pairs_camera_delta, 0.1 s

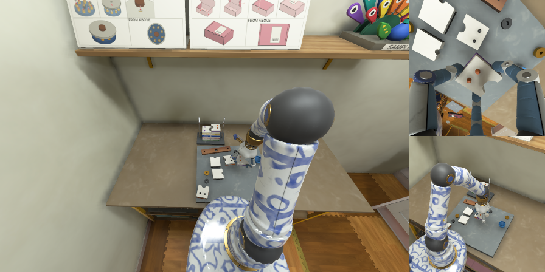R 208 132 749, -4 60 80, 99 -7 11, 62, tips 0 -36 146, 36 18 146, -35 19 146. Base. Camera 776, 0 -66 -75

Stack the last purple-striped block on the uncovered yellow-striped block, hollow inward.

position x=-26 y=-48 z=+2 rotation rx=+0.0 ry=-0.3 rz=-0.4 grip=-15 thumb thumb_x=+0 thumb_y=+2 thumb_z=-1 index index_x=-9 index_y=-2 index_z=-1 middle middle_x=+10 middle_y=-2 middle_z=-2
